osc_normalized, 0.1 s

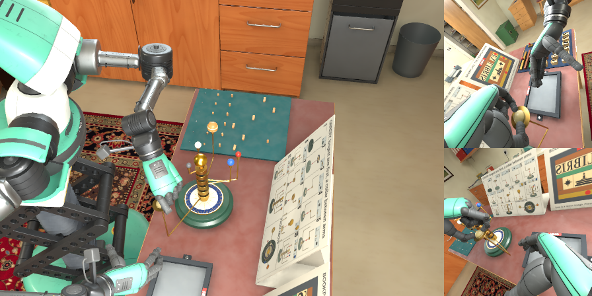R 296 -336 924, -8 88 -48, 96 -5 -27, 96, tips 15 -12 123, 21 106 124, 4 106 125, -13 107 122, -28 104 102. L 368 -233 961, 2 1 -100, -43 90 0, 10, tips 18 -29 107, 18 -64 108, 6 -45 62, -10 -43 56, -22 -42 51. Base. Camera 493 -870 1869, 3 67 -74, 100 -7 -2

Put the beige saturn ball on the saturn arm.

[0.000, 0.000, 0.000, 0.000, 0.000, 0.000, -1.00, 0.000, 0.000, 0.000, 0.000, 0.000, 0.000, 0.000, 0.000, 0.000, 0.000, 0.000, 0.000, 0.000, 0.000, 0.000, 0.000, 0.000, 0.000, 0.000, 0.000, 0.000, 0.73, 0.000, 0.006, 0.000, -0.002, -0.006, 0.000, 0.000, 0.000, 0.000, 0.000, 0.000, 0.000, 0.000, 0.000, 0.000, 0.000, 0.000, 0.000]
